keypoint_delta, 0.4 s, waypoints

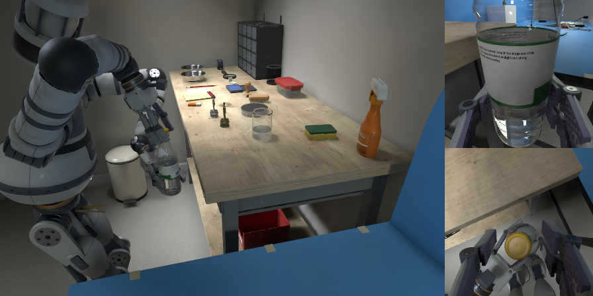R -178 343 787, 40 91 2, -18 10 -98, 58. L -175 510 781, 59 20 -78, -80 1 -60, 59. Camera 1352, -1 45 89, 100 3 0

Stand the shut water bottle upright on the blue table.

R491508487494497487542482566 L500500500508499505493499494
